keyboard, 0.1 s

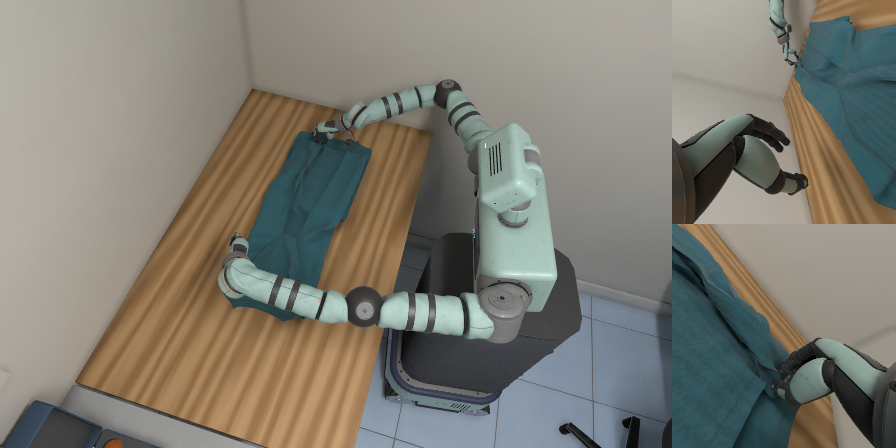R 9 1208 1152, -15 99 8, -94 -17 29, 1, tips 14 35 102, 17 48 104, 3 49 104. L -220 1080 613, -43 86 26, -16 21 -96, 44, tips 13 -11 105, 18 -67 105, 3 -68 106. Base. Camera 2061, 4 83 55, 100 -5 0

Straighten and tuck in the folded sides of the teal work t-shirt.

R> l1 z13 thumb -1 -7 1 index 0 5 0 middle 0 3 0
